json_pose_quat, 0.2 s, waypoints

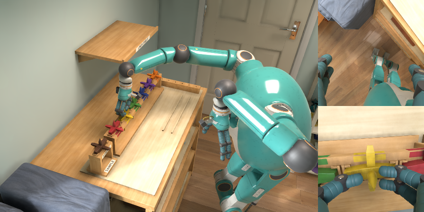R 654 -79 144, 6 6 -100, 40 91 8, 25, tips 0 -22 129, 12 21 130, -12 20 130. L 301 300 292, 0 0 -100, 34 -94 0, 126, tips 0 75 145, 12 -74 147, -12 -74 147. Base. Camera 588 1131 1063, -7 -81 -59, -100 5 4
{"right": {"position": [0.654, -0.079, 0.144], "rotation": [0.025, 0.203, 0.978, 0.036], "gripper": 0.025, "thumb": [0.000, -0.022, 0.129], "index": [0.012, 0.021, 0.130], "middle": [-0.012, 0.020, 0.130]}, "left": {"position": [0.301, 0.300, 0.292], "rotation": [0.002, 0.985, 0.172, -0.001], "gripper": 0.126, "thumb": [0.000, 0.075, 0.145], "index": [0.012, -0.074, 0.147], "middle": [-0.012, -0.074, 0.147]}, "base": [0.000, 0.000, 0.000]}

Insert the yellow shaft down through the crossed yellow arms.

{"right": {"position": [0.654, -0.079, 0.157], "middle": [-0.012, 0.021, 0.130]}}
